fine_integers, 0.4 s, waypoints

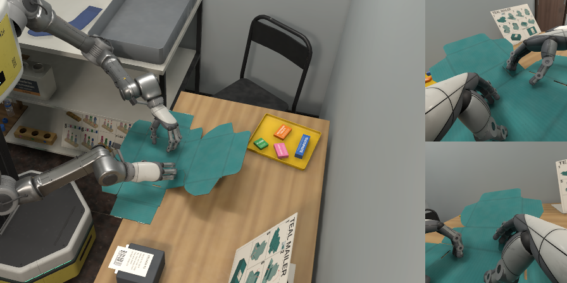R 655 -4 801, 14 72 -68, 98 -1 19, 66, tips 12 10 134, 25 91 135, 7 92 135, -11 93 131. L 619 117 783, -5 -34 -94, -95 32 -6, 55, tips 13 -15 134, 25 -87 135, 7 -87 135, -11 -87 132. Base. Camera 1025 -1110 2137, -12 69 -72, 97 22 5
65487,-388,80051,-17410,-18585,-9405,6557,1188,978,13411,2520,9134,13518,662,9174,13484,-1098,9275,13108,61886,11651,78261,16609,-23414,3712,5543,1272,-1505,13435,2486,-8655,13531,666,-8682,13505,-1141,-8742,13158,0,0,0

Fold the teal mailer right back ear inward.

64727,-6399,82386,-16404,-16959,-8080,6603,1206,986,13411,2489,9193,13539,667,9109,13490,-1113,9257,13118,61890,11671,77289,16612,-23460,3807,4038,1319,-1862,13447,2510,-8727,13526,667,-8741,13547,-1217,-8759,13168,-7,17,1
